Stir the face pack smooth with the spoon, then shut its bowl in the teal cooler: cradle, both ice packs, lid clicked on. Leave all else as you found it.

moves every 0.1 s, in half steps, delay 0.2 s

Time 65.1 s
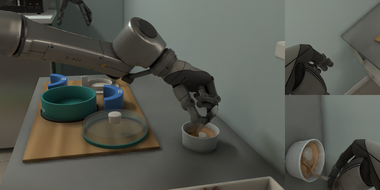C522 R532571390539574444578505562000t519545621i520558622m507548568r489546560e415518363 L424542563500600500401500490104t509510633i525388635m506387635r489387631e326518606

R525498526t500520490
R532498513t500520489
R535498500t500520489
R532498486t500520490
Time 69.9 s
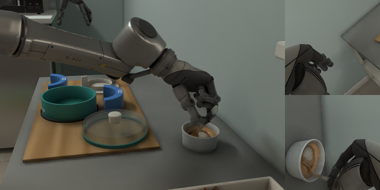C522 R532571390539574444578505562000t519545621i520558622m507548568r489546560e415517363 L424542563500600500401500490104t509510633i525388635m506387635r489387631e325518606

R525498526t500520490
R532498513t500520490
R535498500t500520490
R529498483t500520489
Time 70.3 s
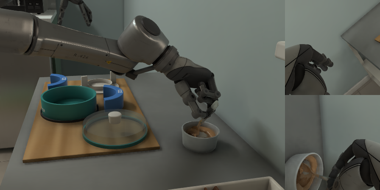C522 R536571397538574445578506562000t519545621i520558622m507548568r489546560e419520372 L424542563500600500401500490104t509510633i525388635m506387635r489387631e326518606

R517498469t500520489
R506498470t500520490
Rt500520490
R497496494t500520490
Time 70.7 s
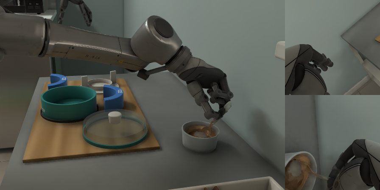C522 R542571393538574445578506562000t519545621i520558622m507548568r489546560e420523376 L424542563500600500401500490104t509510633i525388635m506387635r489387631e325518606

Rt500520490
Rt500520490
Rt500520490
Rt500520489
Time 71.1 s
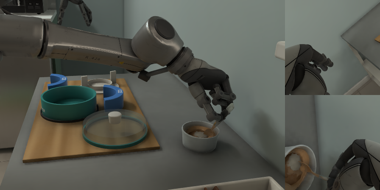C522 R542571392538574445578506562000t519545621i520558622m507548568r489546560e420523375 L424542563500600500401500490104t509510633i525388635m506387635r489387631e325518606

Rt500520489
Rt500520490
Rt500520490
Rt500520490
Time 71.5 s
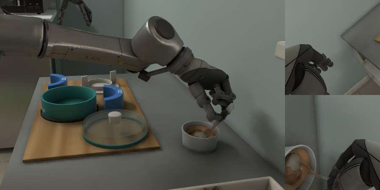C522 R542571392538574445578506562000t519545621i520558622m507548568r489546560e420523375 L424542563500600500401500490104t509510633i525388635m506387635r489387631e325518606

Rt500520490
Rt500520490
Rt500520490
Rt500520489
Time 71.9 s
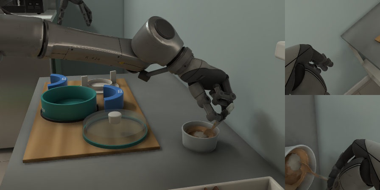C522 R542571392538574445578506562000t519545621i520558622m507548568r489546560e420523375 L424542563500600500401500490104t509510633i525388635m506387635r489387631e325518606

Rt500520489
Rt500520490
Rt500520490
Rt500520490
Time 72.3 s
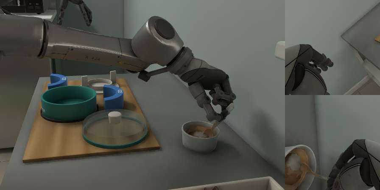C522 R542571392538574445578506562000t519545621i520558622m507548568r489546560e420523375 L424542563500600500401500490104t509510633i525388635m506387635r489387631e325518606

Rt500520490
Rt500520490
Rt500520489
Rt500520489
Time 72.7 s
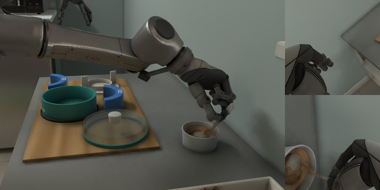C522 R542571392538574445578506562000t519545621i520558622m507548568r489546560e420523375 L424542563500600500401500490104t509510633i525388635m506387635r489387631e325518606

Rt500520490
Rt500520490
Rt500520490
Rt500520490
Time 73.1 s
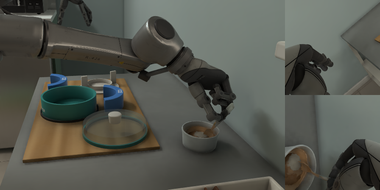C522 R542571392538574445578506562000t519545621i520558622m507548568r489546560e420523375 L424542563500600500401500490104t509510633i525388635m506387635r489387631e325518606

Rt500520490
Rt500520489
Rt500520489
Rt500520490
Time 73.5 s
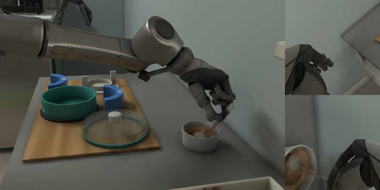C522 R542571392538574445578506562000t519545621i520558622m507548568r489546560e420523375 L424542563500600500401500490104t509510633i525388635m506387635r489387631e325518606

Rt500520490
Rt501520490
Rt501520490
Rt501520489
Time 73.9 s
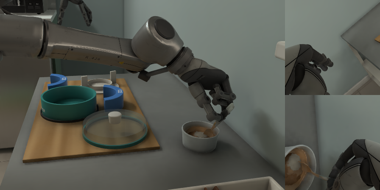C522 R542571392538574445578506562000t519545621i520558622m507548568r489546560e420523375 L424542563500600500401500490104t509510633i525388635m506387635r489387631e325518606

Rt501520489
Rt501520490
Rt501520490
Rt501520490
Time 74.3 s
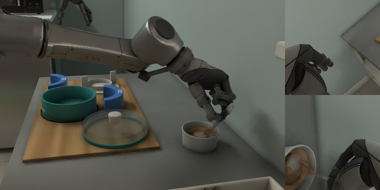C522 R542571392538574445578506562000t519545621i520558622m507548568r489546560e420523375 L424542563500600500401500490104t509510633i525388635m506387635r489387631e325518606

Rt501520489
Rt501520489
Rt501520490
Rt501520490
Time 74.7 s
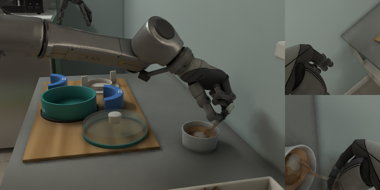C522 R542571392538574445578506562000t519545621i520558622m507548568r489546560e420523375 L424542563500600500401500490104t509510633i525388635m506387635r489387631e325518606

Rt501520490
Rt501520490
Rt501520489
Rt501520489
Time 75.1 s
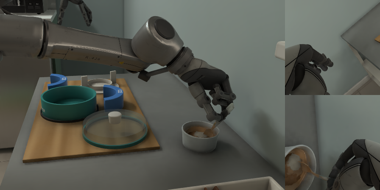C522 R542571392538574445578506562000t519545621i520558622m507548568r489546560e420523375 L424542563500600500401500490104t509510633i525388635m506387635r489387631e325518606

Rt501520490
Rt501520490
Rt501520490
Rt501520490
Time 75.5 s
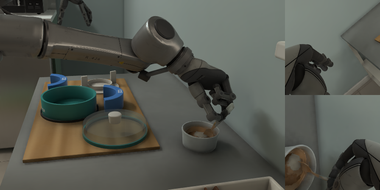C522 R542571392538574445578506562000t519545621i520558622m507548568r489546560e420523375 L424542563500600500401500490104t509510633i525388635m506387635r489387631e325518606

Rt501520490
Rt501520489
Rt501520489
Rt501520490
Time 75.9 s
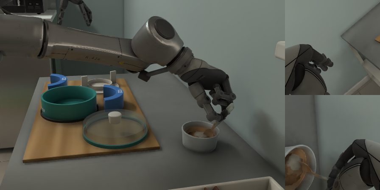C522 R542571392538574445578506562000t519545621i520558622m507548568r489546560e420523375 L424542563500600500401500490104t509510633i525388635m506387635r489387631e325518606

Rt501520490
Rt501520490
Rt501520490
Rt501520490
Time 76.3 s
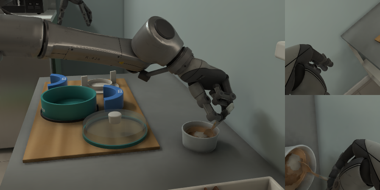C522 R542571392538574445578506562000t519545621i520558622m507548568r489546560e420523375 L424542563500600500401500490104t509510633i525388635m506387635r489387631e325518606

Rt501520489
Rt501520489
Rt501520490
Rt501520490
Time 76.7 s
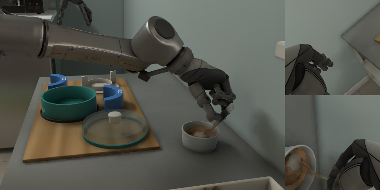C522 R542571392538574445578506562000t519545621i520558622m507548568r489546560e420523375 L424542563500600500401500490104t509510633i525388635m506387635r489387631e325518606

Rt501520490
Rt501520490
Rt501520490
Rt501520489
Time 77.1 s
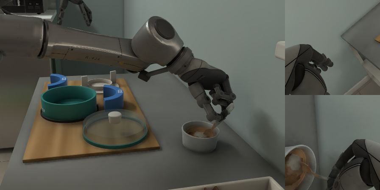C522 R542571392538574445578506562000t519545621i520558622m507548568r489546560e420523375 L424542563500600500401500490104t509510633i525388635m506387635r489387631e325518606

Rt501520489
Rt501520490
Rt501520490
Rt501520490
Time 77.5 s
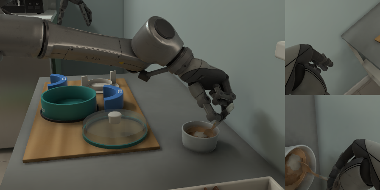C522 R542571392538574445578506562000t519545621i520558622m507548568r489546560e420523375 L424542563500600500401500490104t509510633i525388635m506387635r489387631e325518606

Rt501520490
Rt501520490
Rt501520489
Rt501520489
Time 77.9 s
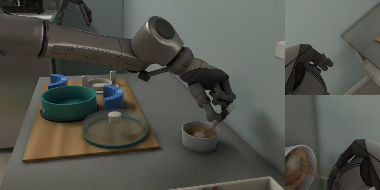C522 R542571392538574445578506562000t519545621i520558622m507548568r489546560e420523375 L424542563500600500401500490104t509510633i525388635m506387635r489387631e325518606

Rt501520490
Rt501520490
Rt501520490
Rt501520490
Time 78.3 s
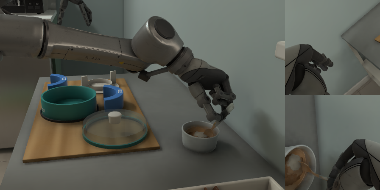C522 R542571392538574445578506562000t519545621i520558622m507548568r489546560e420523375 L424542563500600500401500490104t509510633i525388635m506387635r489387631e325518606

Rt501520490
Rt501520489
Rt501520489
Rt501520490
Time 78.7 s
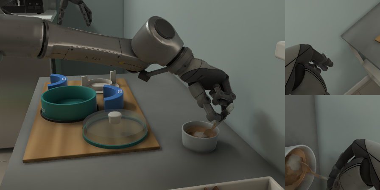C522 R542571392538574445578506562000t519545621i520558622m507548568r489546560e420523375 L424542563500600500401500490104t509510633i525388635m506387635r489387631e325518606

Rt501520490
Rt501520490
Rt501520490
Rt501520490
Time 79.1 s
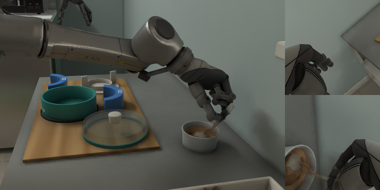C522 R542571392538574445578506562000t519545621i520558622m507548568r489546560e420523375 L424542563500600500401500490104t509510633i525388635m506387635r489387631e325518606

Rt501520489
Rt501520489
Rt501520490
Rt501520490
